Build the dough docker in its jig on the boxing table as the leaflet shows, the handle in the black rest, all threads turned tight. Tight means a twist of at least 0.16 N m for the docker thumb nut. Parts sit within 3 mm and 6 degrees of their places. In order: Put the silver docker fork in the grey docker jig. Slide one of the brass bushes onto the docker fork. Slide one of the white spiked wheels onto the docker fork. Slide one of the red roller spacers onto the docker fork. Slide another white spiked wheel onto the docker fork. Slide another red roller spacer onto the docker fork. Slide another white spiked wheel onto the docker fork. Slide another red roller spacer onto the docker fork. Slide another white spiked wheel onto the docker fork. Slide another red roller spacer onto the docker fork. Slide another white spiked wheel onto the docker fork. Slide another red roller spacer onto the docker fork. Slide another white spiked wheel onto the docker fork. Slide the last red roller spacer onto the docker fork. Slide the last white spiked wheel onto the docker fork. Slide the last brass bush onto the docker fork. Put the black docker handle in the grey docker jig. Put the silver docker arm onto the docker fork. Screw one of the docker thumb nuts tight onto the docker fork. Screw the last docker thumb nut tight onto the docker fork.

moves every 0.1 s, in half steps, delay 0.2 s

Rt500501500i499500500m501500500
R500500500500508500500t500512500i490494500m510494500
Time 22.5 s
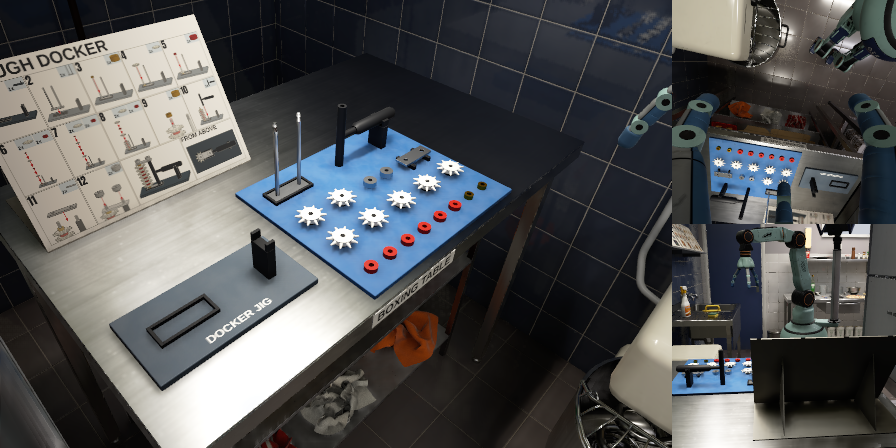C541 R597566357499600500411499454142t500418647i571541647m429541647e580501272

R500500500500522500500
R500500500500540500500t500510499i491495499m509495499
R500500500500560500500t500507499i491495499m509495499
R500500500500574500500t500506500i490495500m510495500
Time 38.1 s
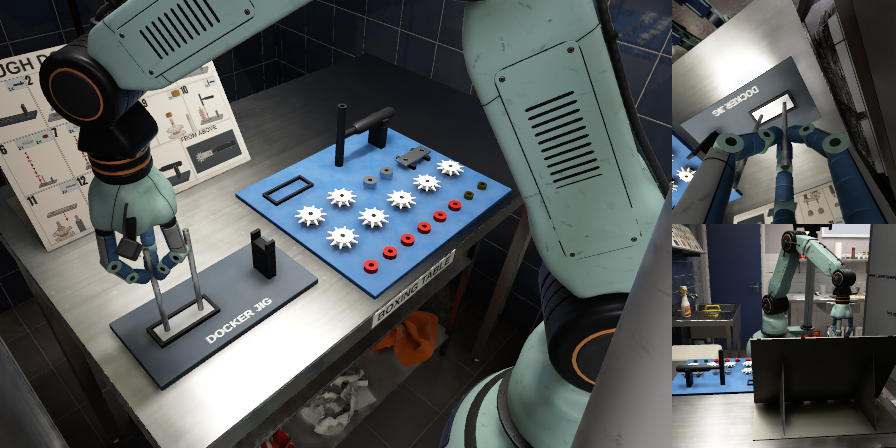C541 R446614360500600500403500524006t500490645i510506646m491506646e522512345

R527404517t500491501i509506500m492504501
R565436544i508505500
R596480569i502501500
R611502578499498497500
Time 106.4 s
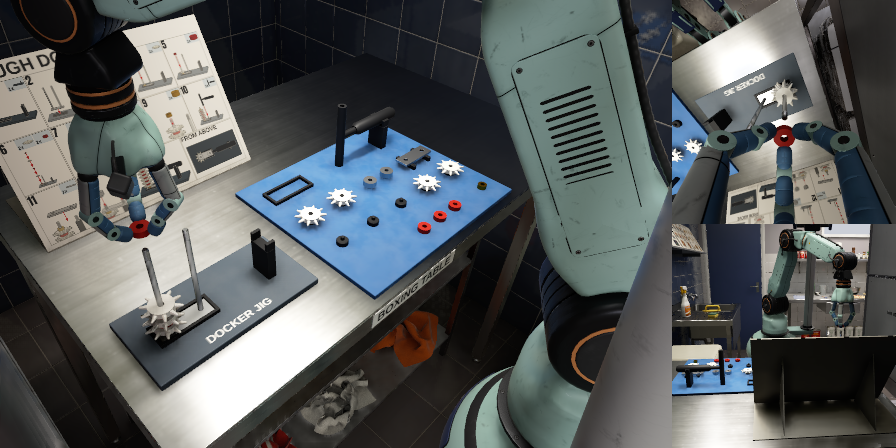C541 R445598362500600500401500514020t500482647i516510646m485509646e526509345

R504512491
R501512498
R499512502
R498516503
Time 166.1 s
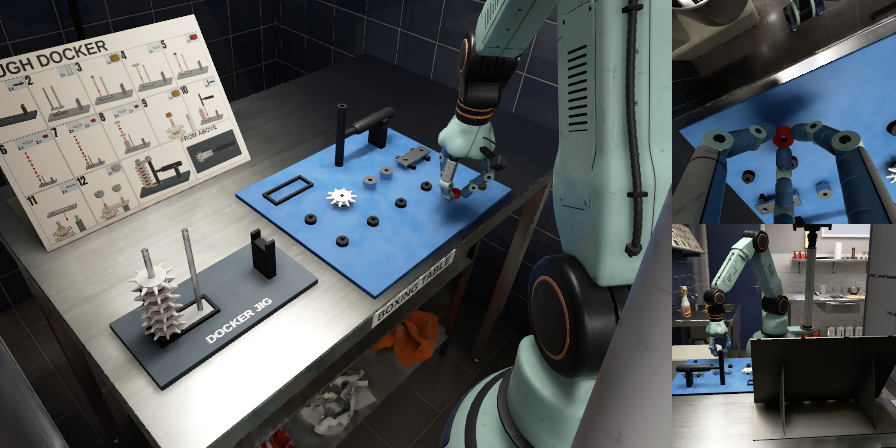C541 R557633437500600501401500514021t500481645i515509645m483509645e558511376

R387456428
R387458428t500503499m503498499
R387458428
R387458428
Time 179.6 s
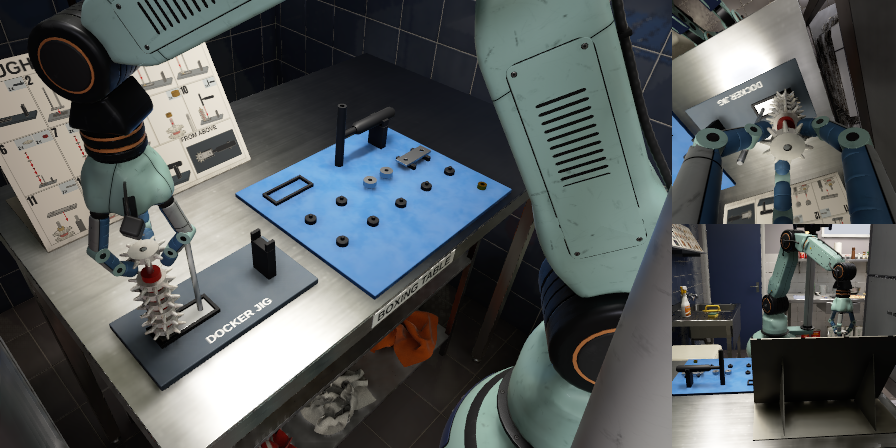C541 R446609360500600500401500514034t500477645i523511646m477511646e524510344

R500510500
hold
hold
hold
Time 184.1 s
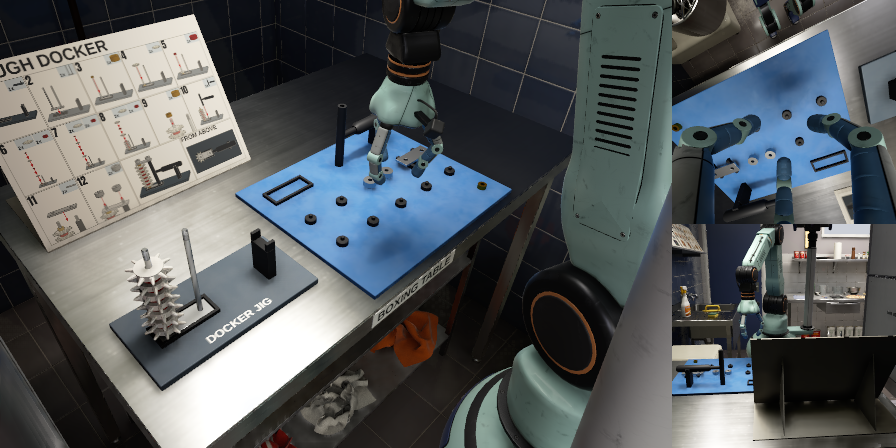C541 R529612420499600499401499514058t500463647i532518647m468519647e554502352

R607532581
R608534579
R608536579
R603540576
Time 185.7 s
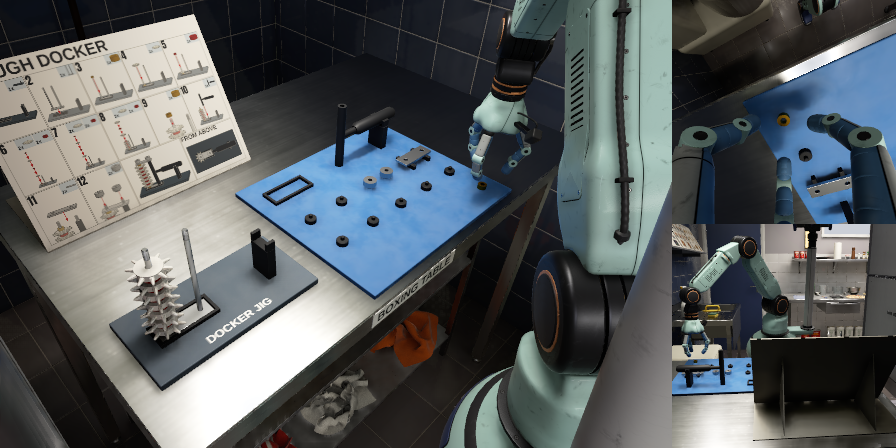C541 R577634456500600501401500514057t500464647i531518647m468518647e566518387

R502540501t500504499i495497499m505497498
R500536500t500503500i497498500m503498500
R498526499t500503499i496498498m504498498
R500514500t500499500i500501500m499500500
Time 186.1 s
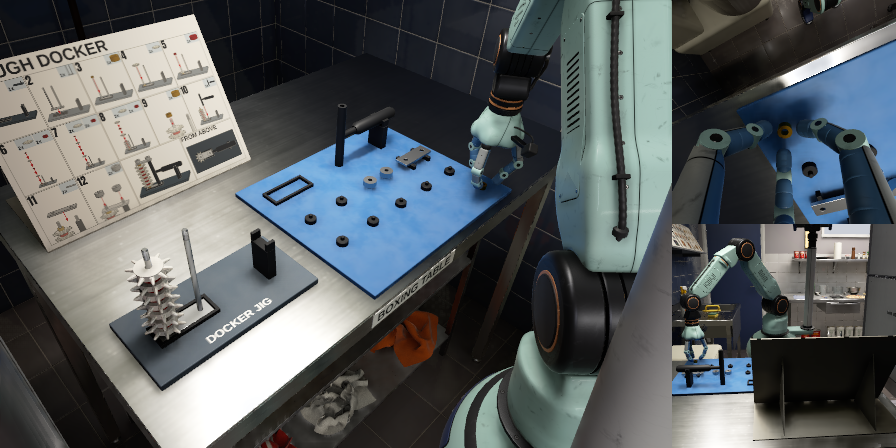C541 R578642456500600500401500514030t500477646i520512646m480512646e567521391

Rt500500501i500500501m500500501
Rt500501500i499499500m502499500
Rt500503499i496498498m505497498
Rt500504499i495497498
R498502499
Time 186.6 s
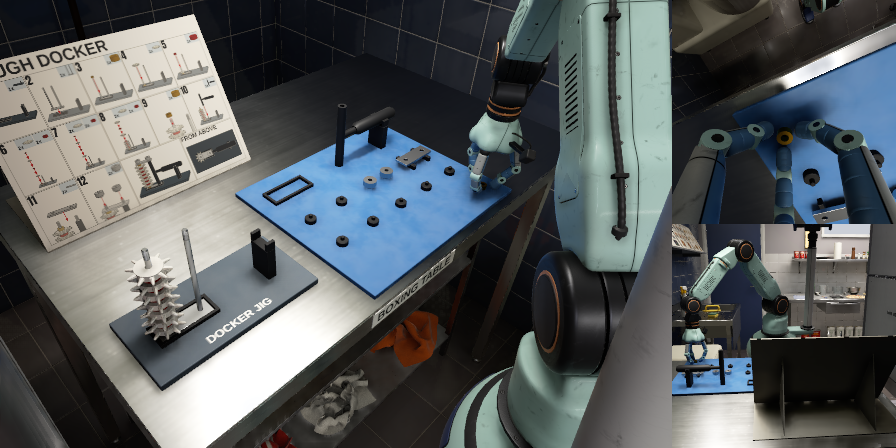C541 R578644456500600501401500514027t500479646i518511646m482511646e567522392

R498500499i498499500
Rt500502499m501499500
R500500500t500502499i499499500m502499500
hold
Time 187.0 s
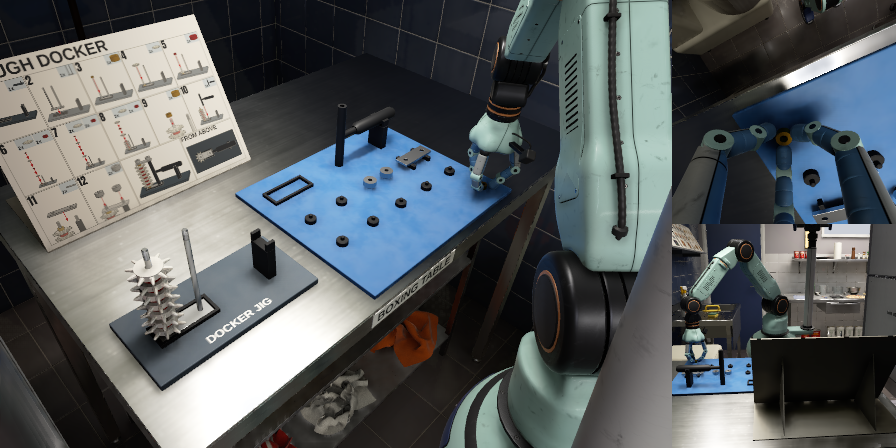C541 R578644456500600501401500514018t500482645i514508644m486508644e567522392

Rm501500500
Ri500500501
hold
hold
hold
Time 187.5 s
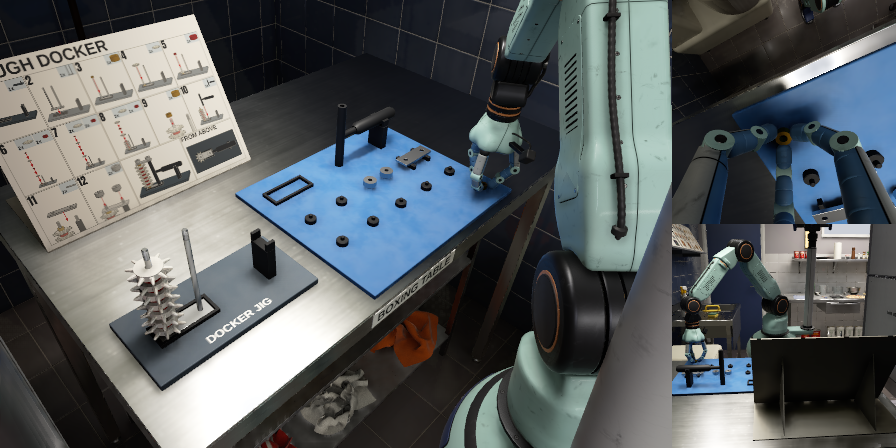C541 R578644456500600501401500514016t500483645i514508645m487508644e567522392

Ri499500499
R500498500
R500482500
R497464498t500500501
R481440485
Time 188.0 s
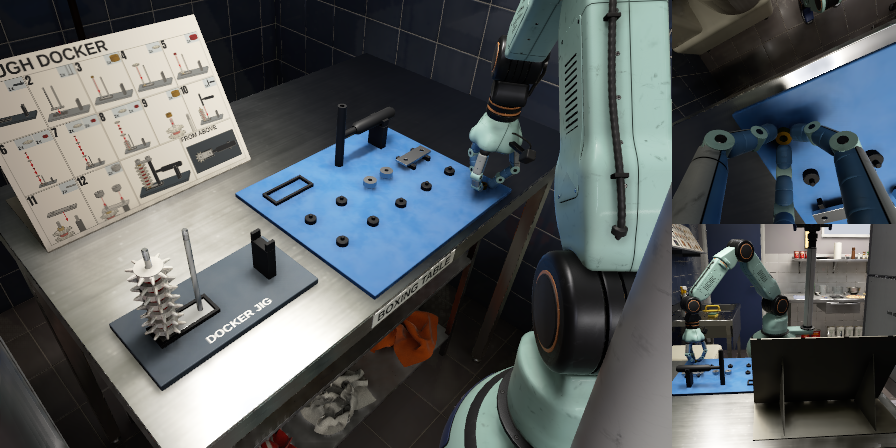C541 R578643456500600500401500514016t500483645i514508645m487508645e567522392

R457424470
R425434450t500501500i499499500
R403454433t500502499m501499500
R393464426t500503501i500499502m500500502
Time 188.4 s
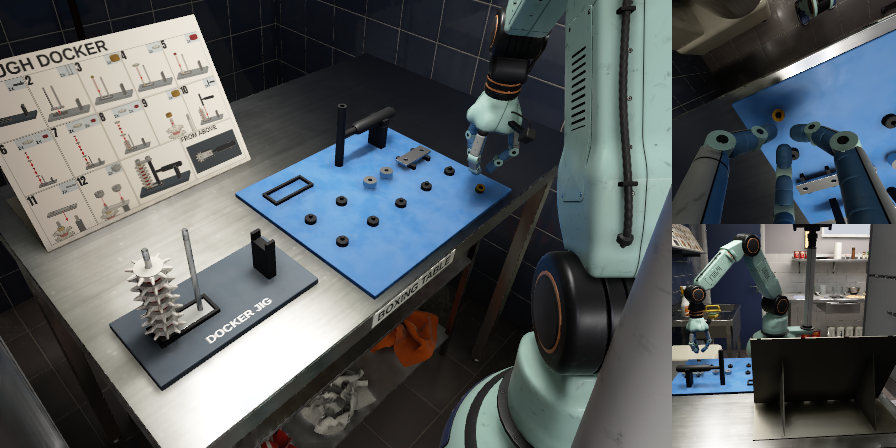C541 R571630452500600501401500515016t500483646i514508645m487508644e564515384

R393468426497500501500i499500502m500500502
R393468426t500502501i498499501m501499501
R391466425t500504500i496498500m503498500
R408472436t500505500i496498500m504498500
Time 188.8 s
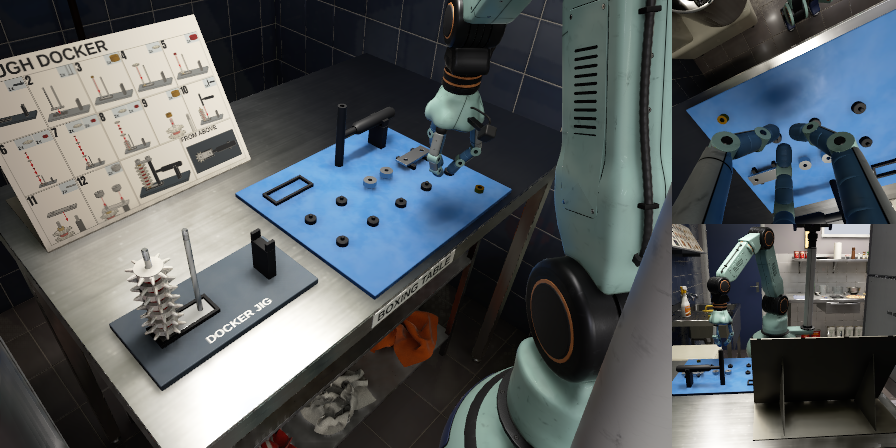C541 R548622436501600501401501515014t500486646i513508646m487508646e556507368

R451486466t500505500i496498500m504498500
Rt500505500i496498500m504498500
Rt500505500i496497500m504498500
R503502502500500500500t500492500i506503500m494503500
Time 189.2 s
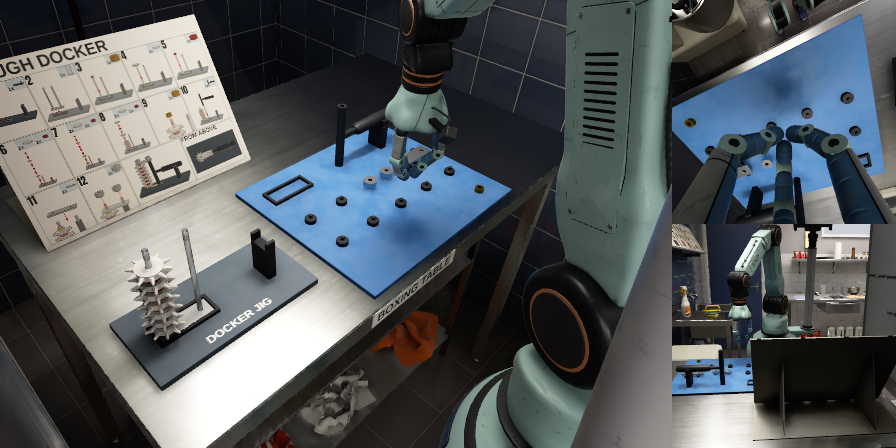C541 R533617425501600500401501514003t500491647i509505647m491505646e553503357

R512504508t500485500i511506500m489506500
R529510518
R553522536i507504500
R571530548
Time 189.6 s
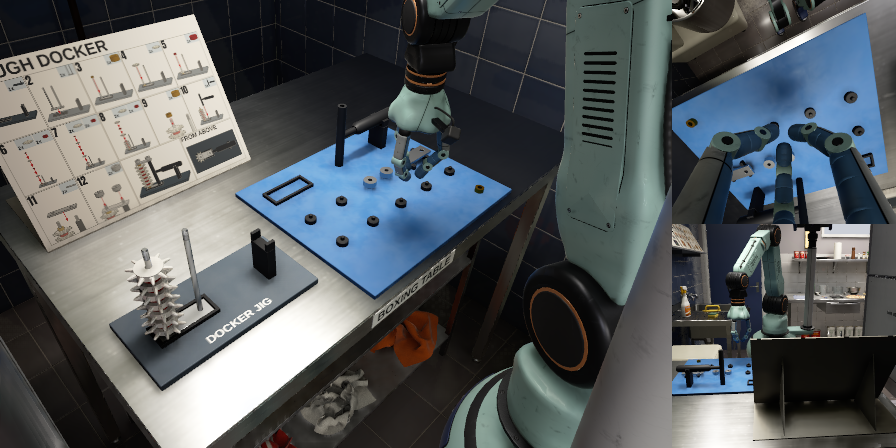C541 R535618426501600500401500514018t500482647i514508647m485508646e553503358

R582534553
R584534554
R585534557
R585534557
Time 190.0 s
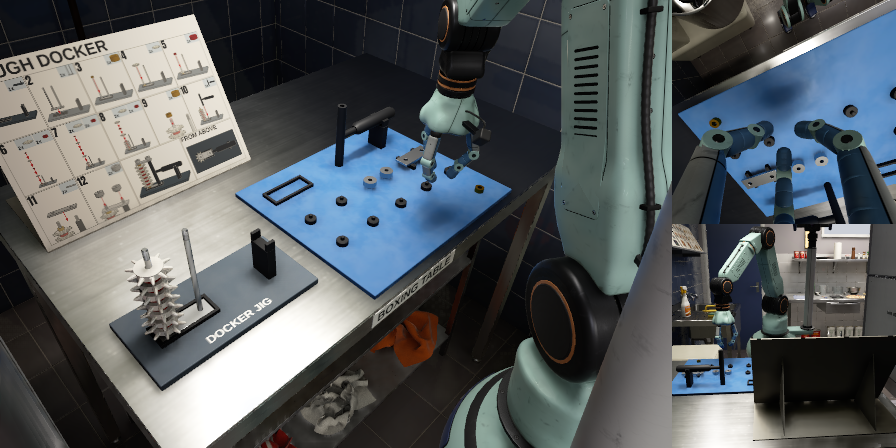C541 R551624437500600500401500514027t500478647i519511647m481511647e556507367

R583534556500500500500
R577532550
R557524537
R534514522
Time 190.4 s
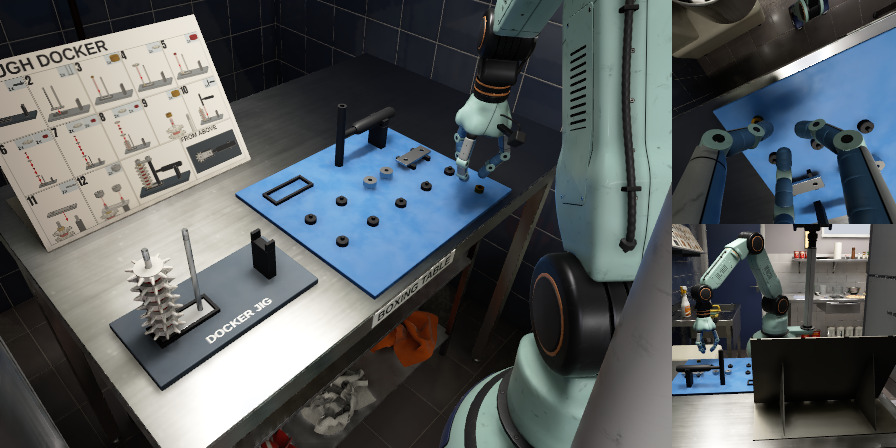C541 R569632449499600499401499514028t500478647i519511647m481511647e562513380

R514504511
hold
R500500500
hold
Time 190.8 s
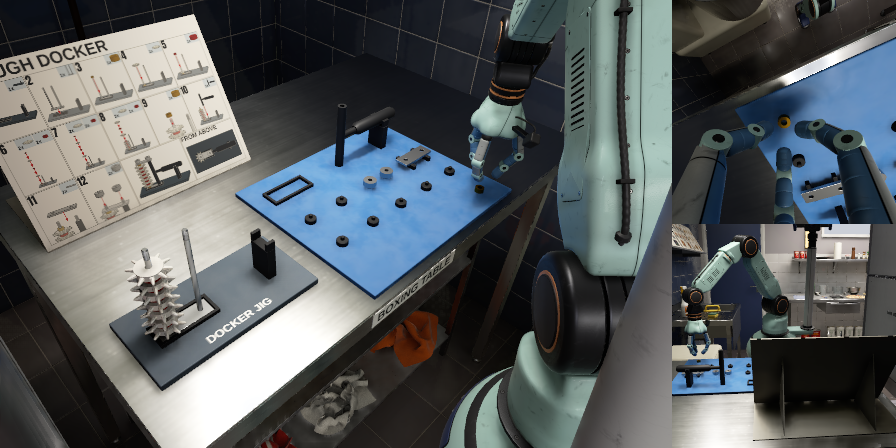C541 R576634453500600499401500514028t500478647i519511647m481511647e566517386

R500502500
R500510500
R498522499
R498532499
R500538500
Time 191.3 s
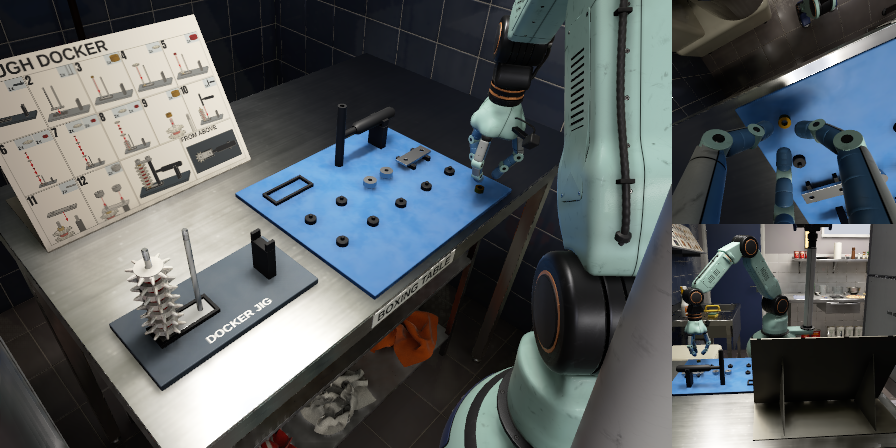C541 R576635453500600500401500514028t500478647i519511647m481511647e566517386

R500534500
R500524500
hold
hold
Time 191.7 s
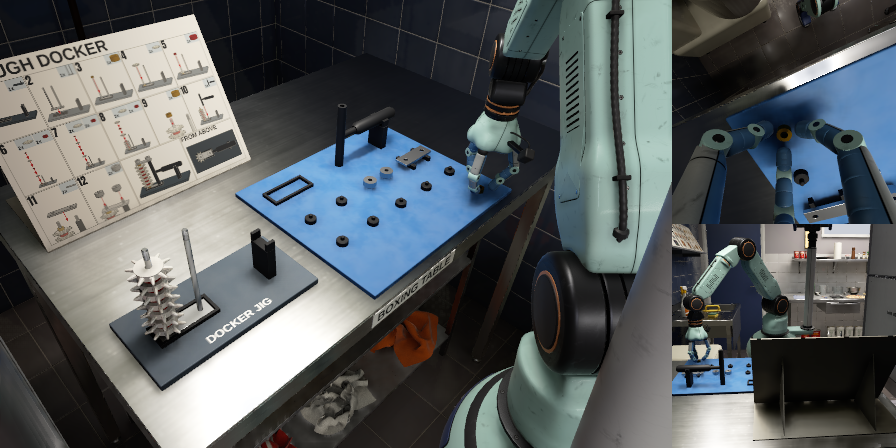C541 R576643453500600500401500514028t500478647i519511647m481511647e566520390

Rt500506500i496497500m504497500
hold
Ri496497500m505497500
Rt500507499i495498500m505498500
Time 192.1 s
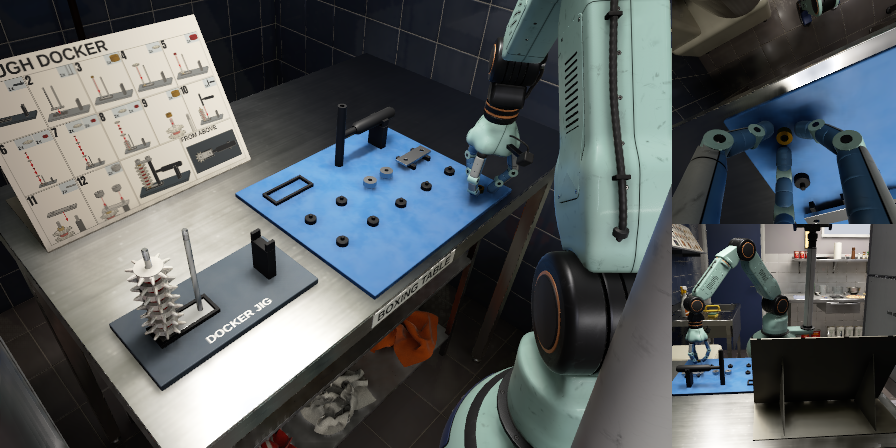C541 R576643453500600500401500514024t500479647i517510647m483510647e566520391

Rt500507499i495498500m505498500
Rt500508499i499500500m501500500
Rt500502499i498500499m503500499
Rt500504498i493498497m507498497
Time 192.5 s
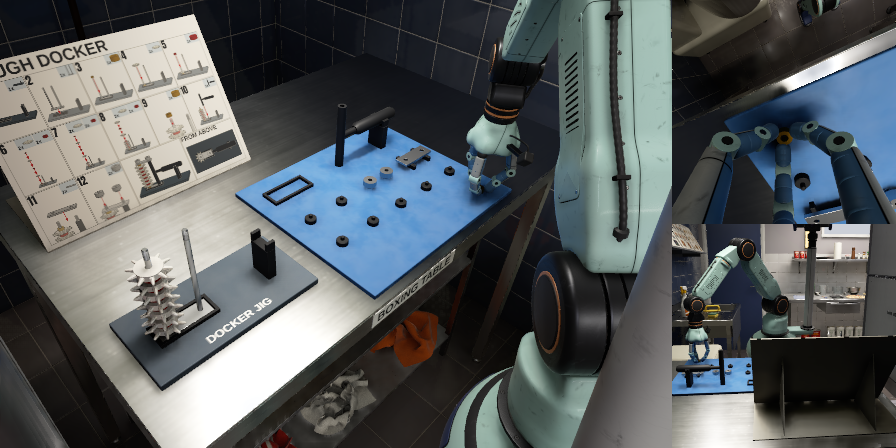C541 R576643453500600500401500514015t500485647i514507647m486507647e566520390

Rt500504497i492496496m508496496
Rm507497497
Rt500505498i493497497
R500500500
R500486500
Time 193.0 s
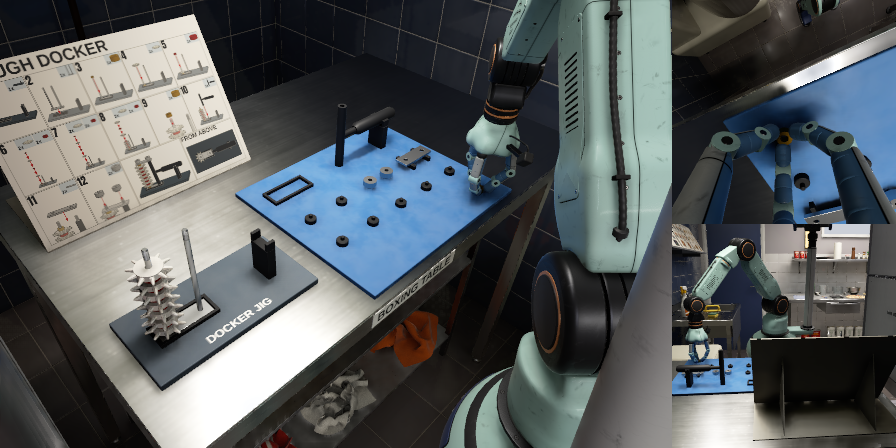C541 R576644453500600500401500514014t500486646i514507646m486507647e566520391

R497466498
R480438487
R459422471
R430434450
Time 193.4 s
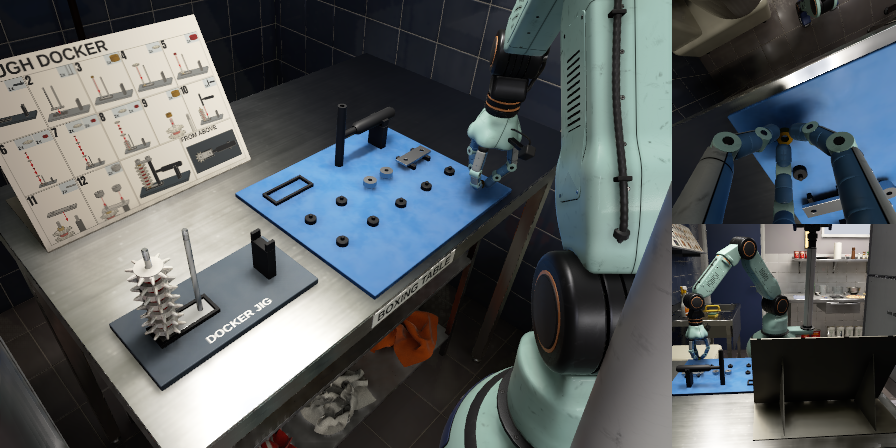C541 R575639453500600500401500515014t500486647i514507647m486507647e566519389

R406456435
R395464430
R392466428
R393466426
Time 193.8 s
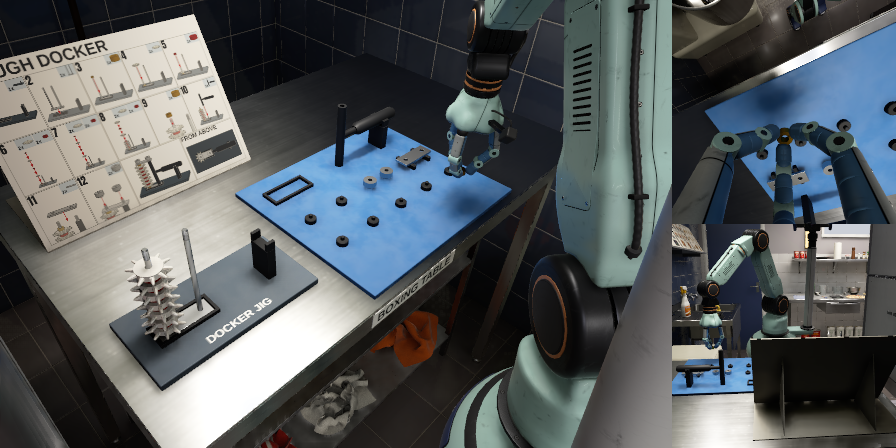C541 R559626441500600500401500514014t500486647i514507647m486507647e559510374

R394466428
R394466428
R394468428
R393468429
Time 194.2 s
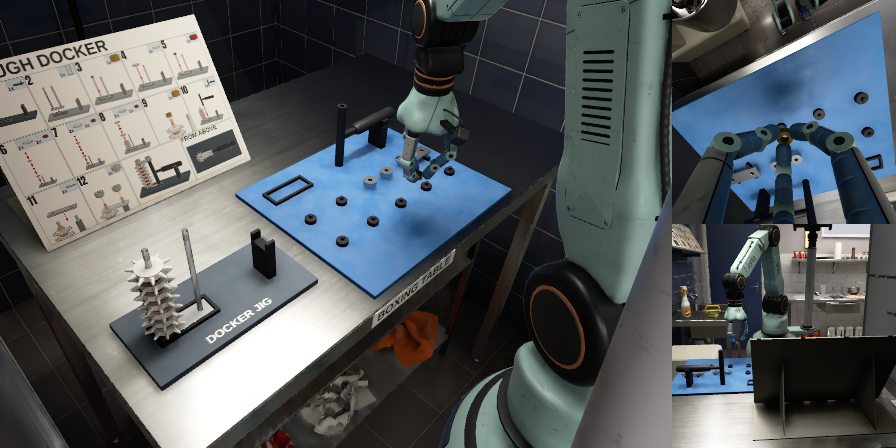C541 R535618425501600500401501514014t500486647i514507647m486507647e554504359

R392466428
R392464428
R392466428
R393466429
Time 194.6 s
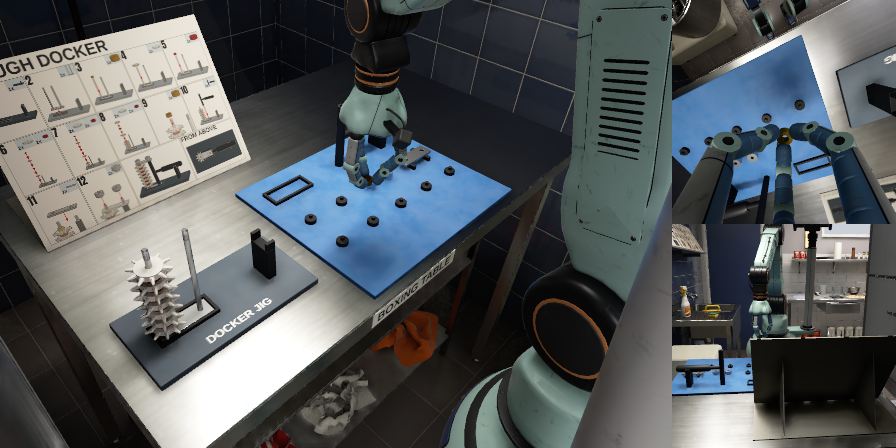C541 R512610410501600500401501514014t500486647i514507647m486507647e553501348

R392466428
R393468429
R393472429
R395478430
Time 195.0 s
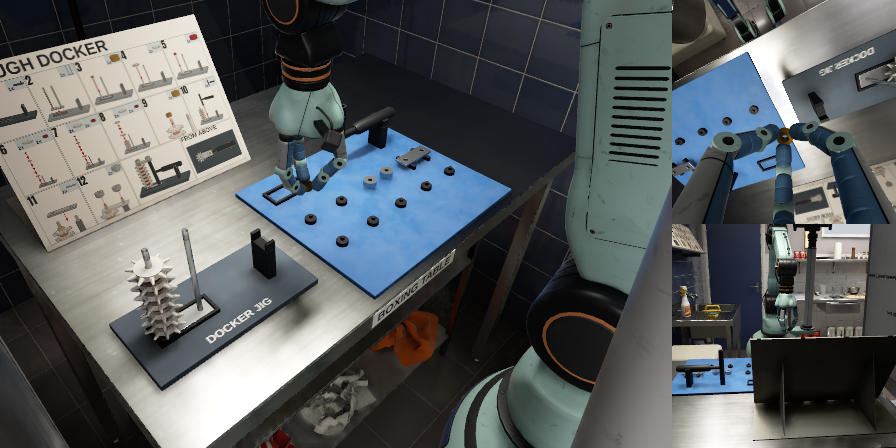C541 R489603394501600500401501514014t500486647i514507647m486507647e551501345

R400484434
R402488435
R404494438
R406498440
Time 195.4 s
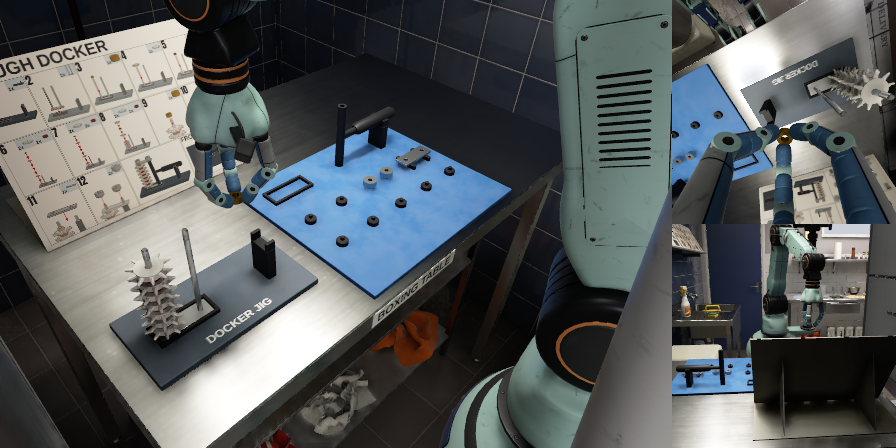C541 R468598379501600500401501514014t500486647i514507647m486507647e543503345

R412500444
R435500456
R459502471
R478500486
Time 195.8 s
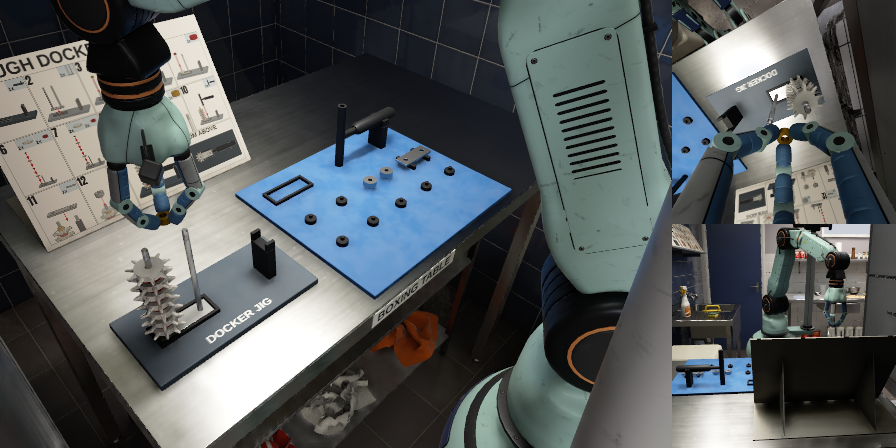C541 R449598366501600500401501514014t500486647i514507647m486507647e530508345

R488500492
R495500497501500503500
hold
hold
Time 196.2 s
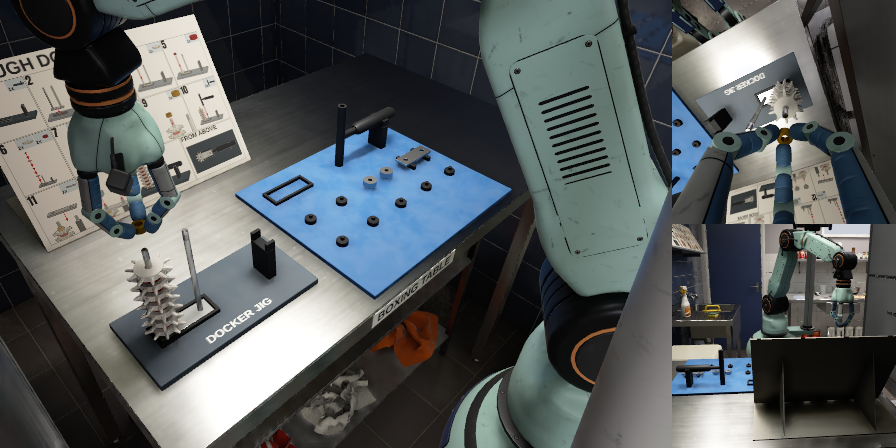C541 R444598363500600500401500514014t500486647i514507647m486507647e526510345

R503506495
R505512489t500504498i493498497m508497497
R507514485
R507512485
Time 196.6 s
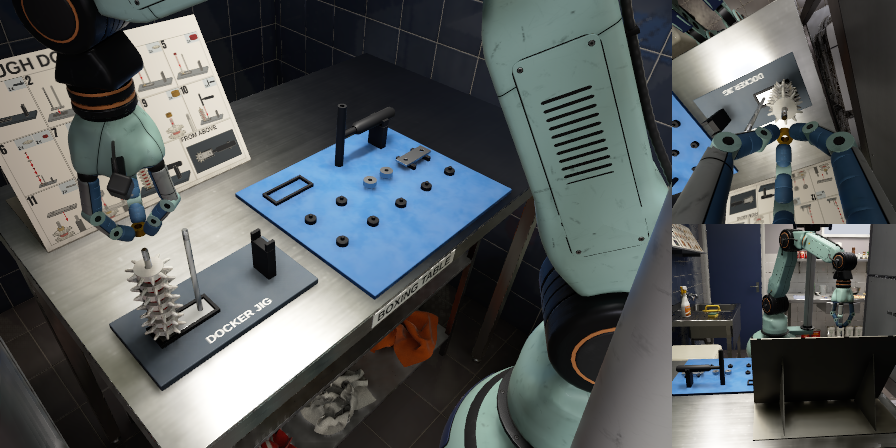C541 R444599362500600500401500514014t500486647i514507647m486507647e526509345

R504512491
R499512497
R499512502
R500514504
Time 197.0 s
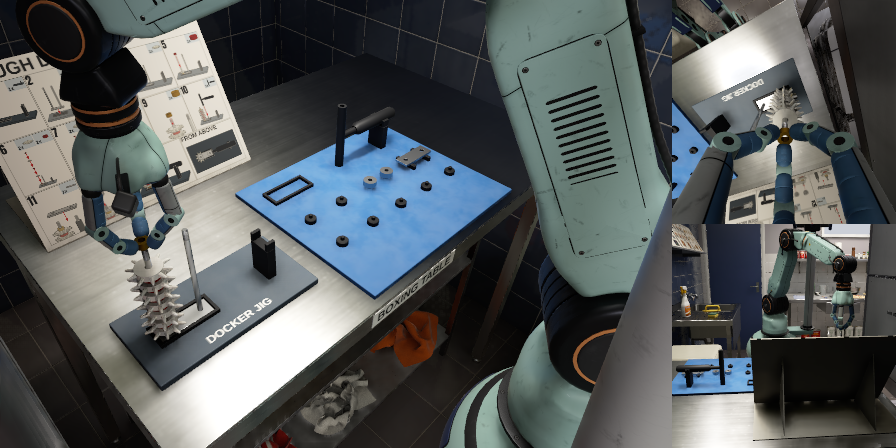C541 R446601360500600500401500514014t500486646i513508647m487508647e527509344

R499516502
R500522500
R500528500
R500532500
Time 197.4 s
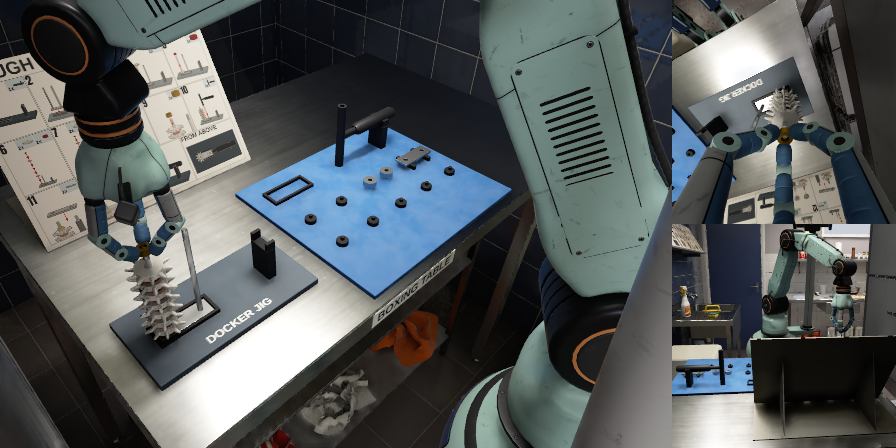C541 R445605360500600500401500514014t500486646i514508647m487508647e526510344

R500522500
hold
hold
R500498500t500502499i494498498m506497497
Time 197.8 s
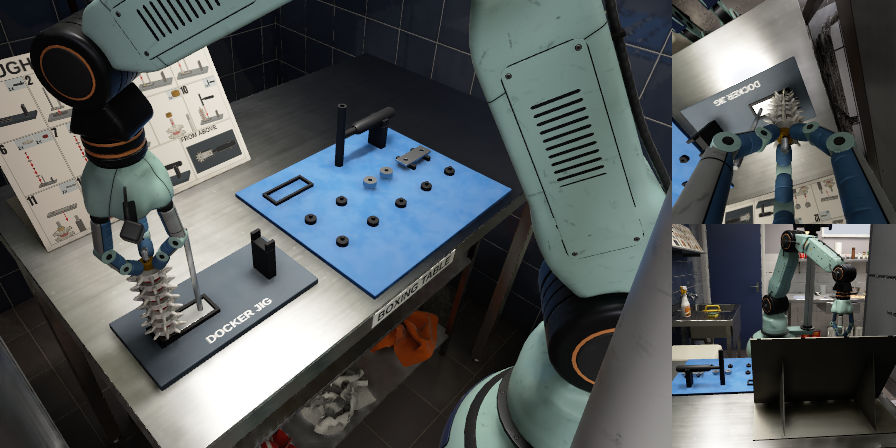C541 R445610360500600500401500514014t500486646i514508647m487508647e524511345

R500494500t500501499i498499499m502499499
R500478500t500499500i501500500m499501500
R502460504t500497500i503502500m497502500
R517446525t500495500i504503500m496503500
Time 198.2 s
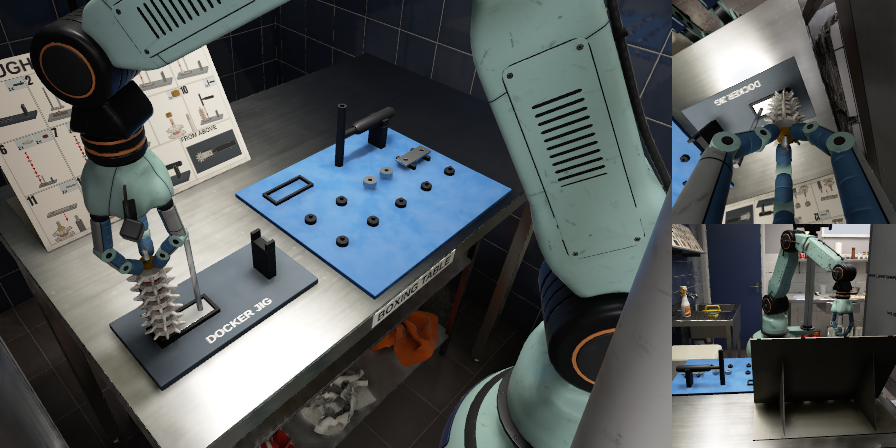C541 R445609360500600500401500514015t500485647i514508647m486508647e524511345

R532442554t500486500i511507500m488507500
R550462585498498499500m490506500
R563490602499496497500i506504500
R568504613501494498500
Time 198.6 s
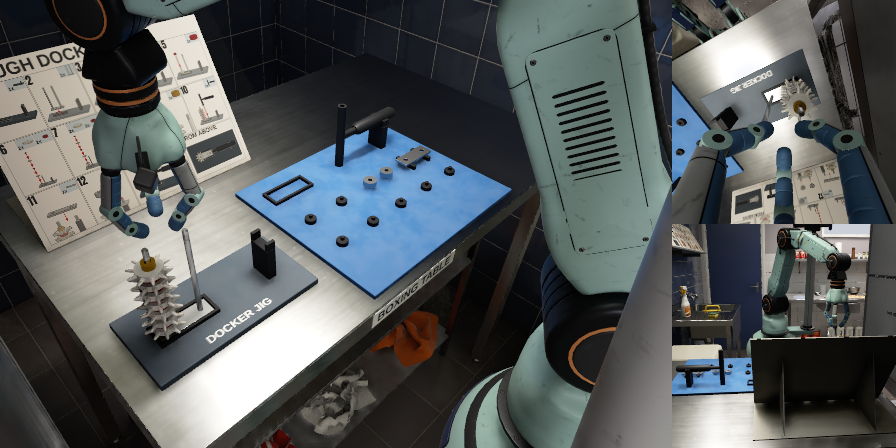C541 R450597368499600500401499514033t500475647i521512647m479512647e530508345

R568504613503492499500
R570506614501490498500
R568506613501488498500
R567506614503486499500
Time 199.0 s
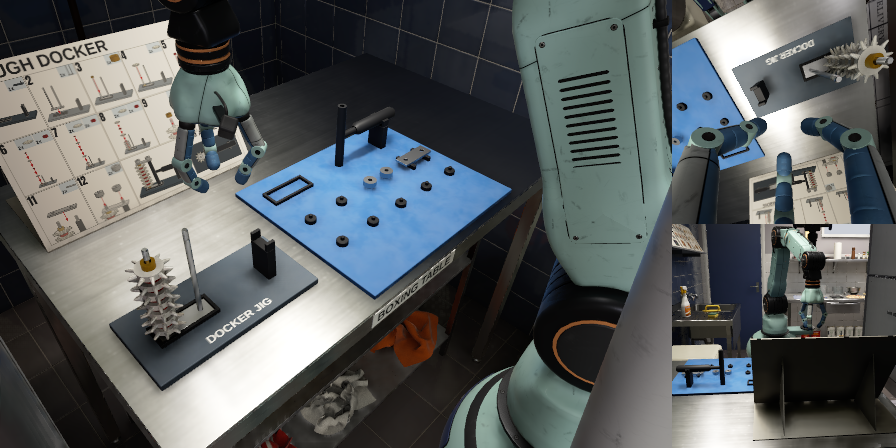C541 R465598392499600499400499509043t500470647i525515647m474515647e536506350

R569506615503484499500
R570504614501484498500
R568504613501484498500
R567506614501484498500
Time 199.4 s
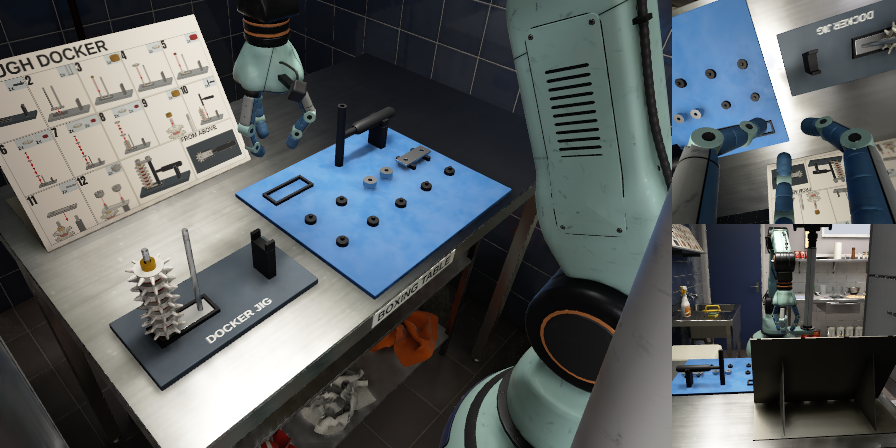C541 R480599417499600499400499498043t500470647i525515647m474515647e538507358

R567506614501484498500
R567504614503484499500
R568504613503484499500
R569506615503486499500
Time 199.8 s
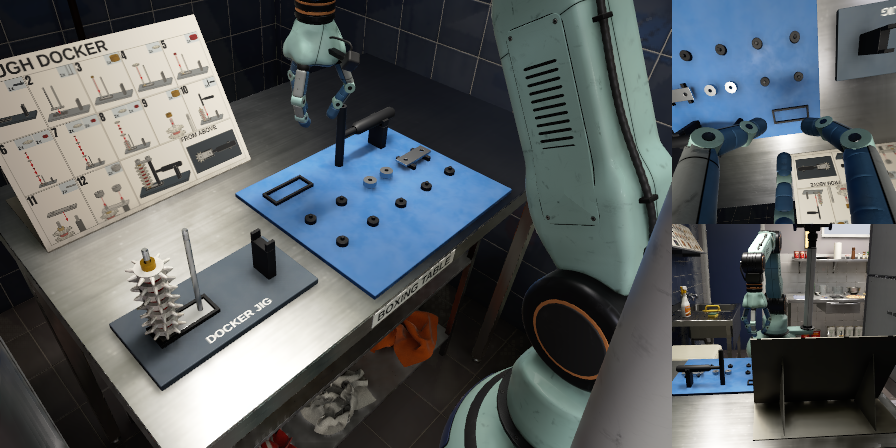C541 R495600442500600499401499486043t500470647i525515647m474515647e539512370

R568508617501488498500
R567510614501490498500
R566518609503492499500
R549548583
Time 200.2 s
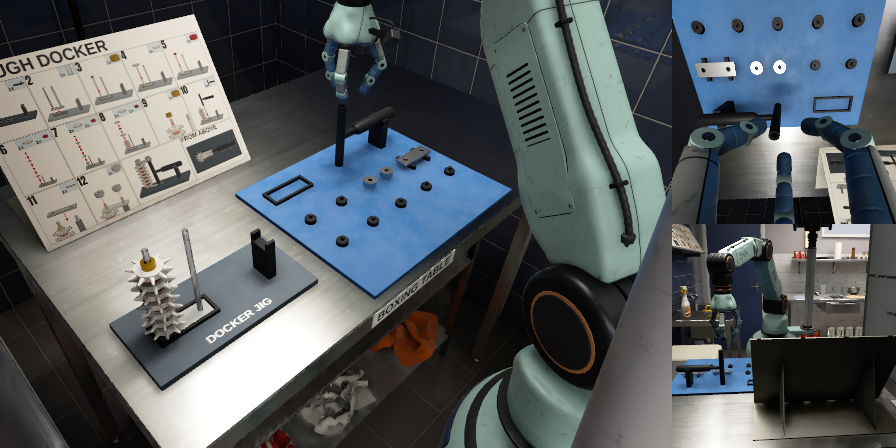C541 R509601467500600499403500476043t500470647i525515647m474515647e541522385

R533576557503498499500
R515570529
R503548509
R498526499
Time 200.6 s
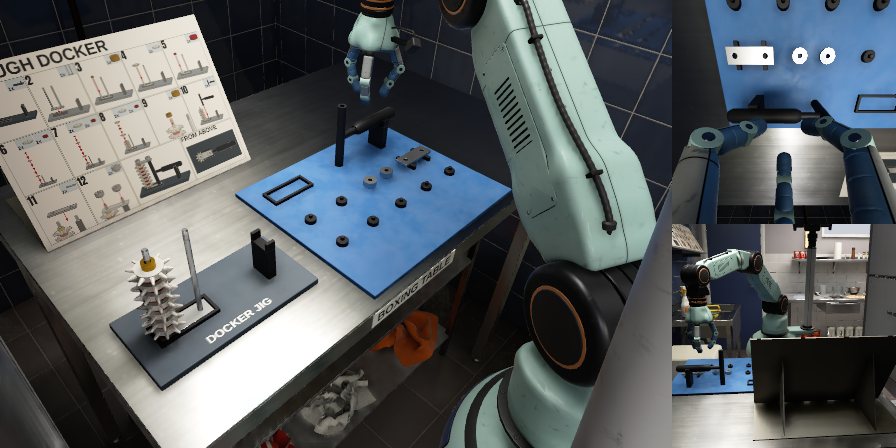C541 R519612483500600499404500473043t500470647i525515647m474515647e544535400

R498514499500500500500
hold
R500502500
hold
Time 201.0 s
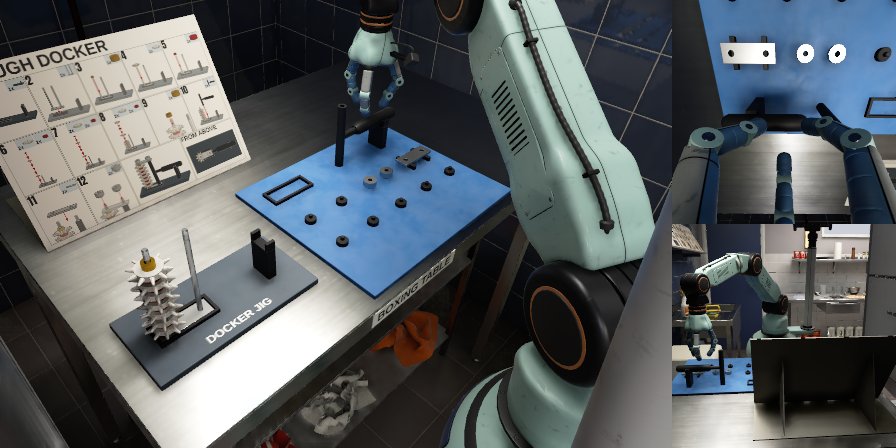C541 R519617484500600500404500472043t500470647i525515647m474515647e543537402

hold
R498518499
R499534497
R501542498
R501544498
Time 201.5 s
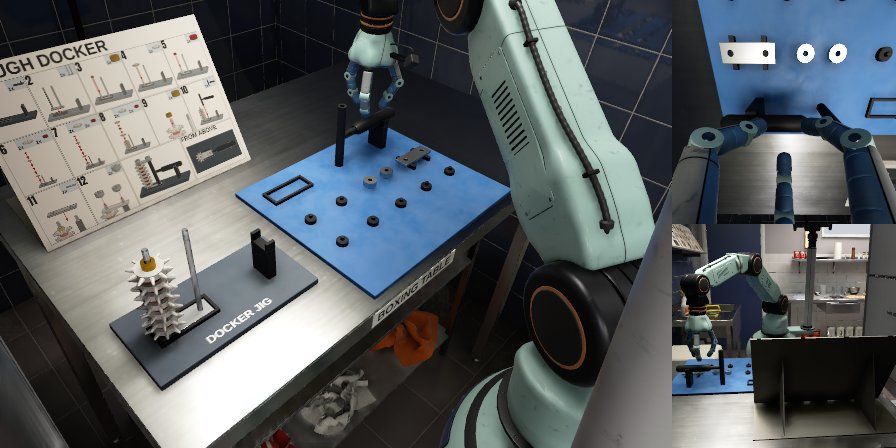C541 R519619484500600500404500473043t500470647i525515647m474515647e543538402

R500538500
R500530500
R500516500
hold
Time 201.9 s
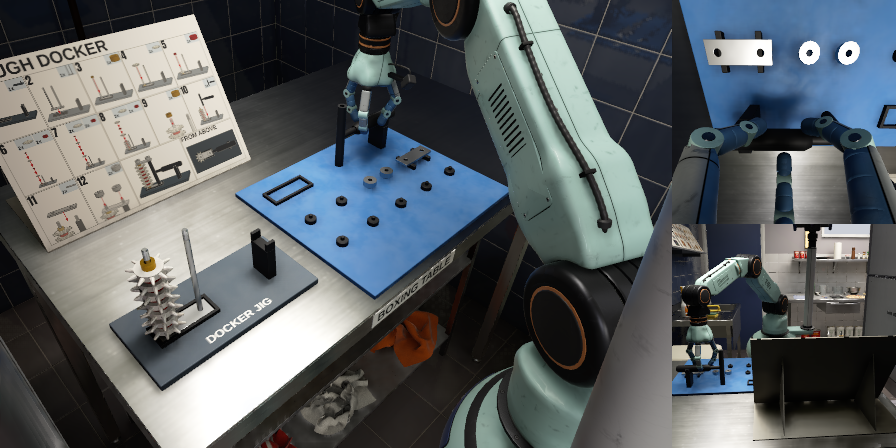C541 R519628483500600500404500473043t500470647i525515647m474515647e543540403

hold
R500500500t500505500i495497500m505497500
hold
Rt500505500
Rt500506498i491495496m509495496
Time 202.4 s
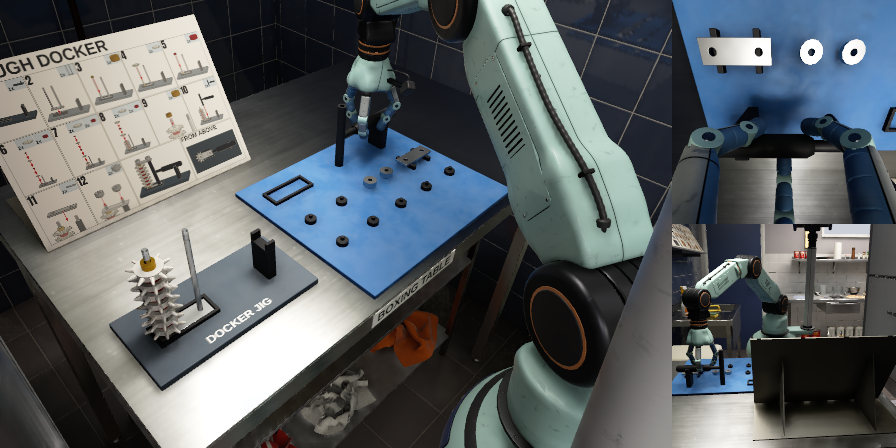C541 R519630483500600500404500473041t500472647i524514647m475515647e543540404

R500498500t500512495i484491492m517490492
R500490500m517490491
R500478500t500507497i490496496m514492494
R501460498t500504498i494499498m511493495
